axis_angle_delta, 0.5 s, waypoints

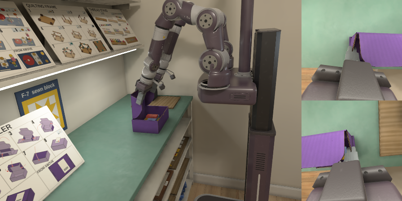R 457 -99 182, 40 3 -92, 9 -100 0, 2. L 454 120 181, 41 -4 -91, -10 -99 0, 2. Base. Camera -45 1172 561, 36 -88 -31, -93 -36 -8

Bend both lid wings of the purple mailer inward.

right position: 0.8 -2.6 0.0; rotation: -0.03 0.00 1.00 30.9; gripper: 0.0
left position: 0.9 2.7 0.0; rotation: 0.04 0.00 -1.00 30.6; gripper: 0.0
